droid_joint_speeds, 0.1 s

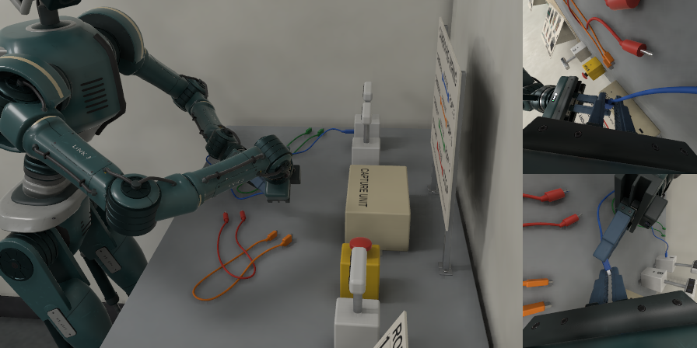R joints 63 27 -73 83 97 -57 41, 504 18 928, 0 70 -71, -3 71 70, 8. L joints 32 44 -68 113 -14 -21 105, 470 29 913, 68 -68 -26, 39 64 -66, 16. Torso joints 428. Base. Camera 704 -1265 1587, -17 89 -43, 98 17 -5

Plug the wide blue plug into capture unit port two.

[0.01, 0.00, 0.00, -0.01, 0.02, -0.04, -0.02, 0.79, 0.00, 0.00, 0.00, 0.00, 0.00, 0.00, 0.00, 1.00, 0.000, 0.000, 0.000, 0.00]
